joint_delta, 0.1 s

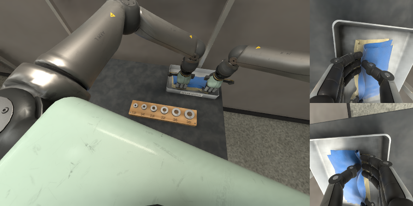R joints 95 19 -123 81 -52 2 -39, 629 -122 41, 18 5 -98, -96 -22 -18, 0, tips 0 -10 145, 23 6 146, 0 8 146, -23 6 145. L joints 94 8 -120 82 -61 -4 -2, 590 43 41, 19 5 -98, 96 21 20, 0, tips 0 9 144, 23 -6 146, 0 -8 146, -23 -6 146. Torso joints 804. Base. Camera 114 24 660, 41 17 -90, 39 -92 0

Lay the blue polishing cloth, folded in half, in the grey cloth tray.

R499490500480480534493499t500504498i500500500m500496498r500500500 L496502507484494539483500t500497499i500500500m500504498r500500500 B500500500
